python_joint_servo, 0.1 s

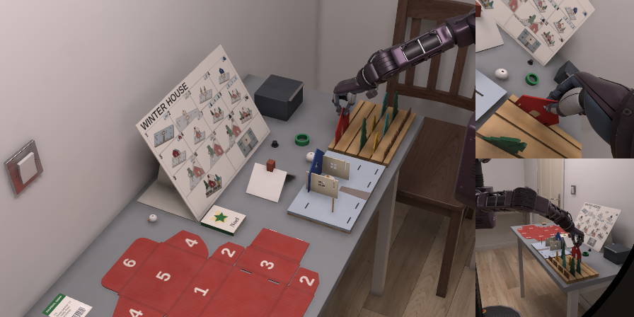R joints 103 43 -122 99 57 -37 60, 579 -144 102, 6 2 -100, 95 29 7, 0, tips 13 32 105, 20 45 106, 5 45 106, -8 34 56, -18 32 50. Torso joints 630. Base. Camera -381 1155 1242, 57 -53 -63, -71 -71 -5
arm.servo_j([1.790, 0.758, -2.130, 1.730, 0.999, -0.644, 1.051])
arm.gripper.move(0.000)
arm.move_thumb(0.013, 0.032, 0.105)
arm.move_index(0.020, 0.045, 0.106)
arm.move_middle(0.005, 0.045, 0.106)
arm.move_ring(-0.008, 0.034, 0.056)
arm.move_little(-0.018, 0.032, 0.050)
torso.move(0.630)
base.move(0.000, 0.000, 0.000)

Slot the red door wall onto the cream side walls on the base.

arm.servo_j([1.794, 0.759, -2.130, 1.732, 1.005, -0.646, 1.047])
arm.move_thumb(0.014, 0.045, 0.099)
arm.move_index(0.019, 0.041, 0.103)
arm.move_middle(0.005, 0.040, 0.102)
arm.move_ring(-0.008, 0.034, 0.054)
arm.move_little(-0.017, 0.032, 0.048)
